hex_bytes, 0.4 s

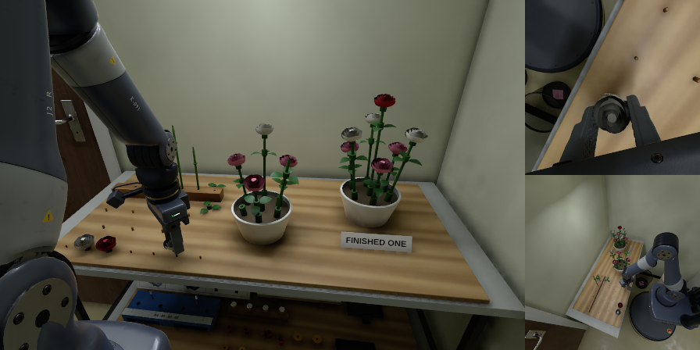R -210 424 484, -1 100 0, -61 -1 79, 34. Base. Camera 477, -2 48 88, 100 4 0

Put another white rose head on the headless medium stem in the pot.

6396DC3F978D8247FFB54800800800
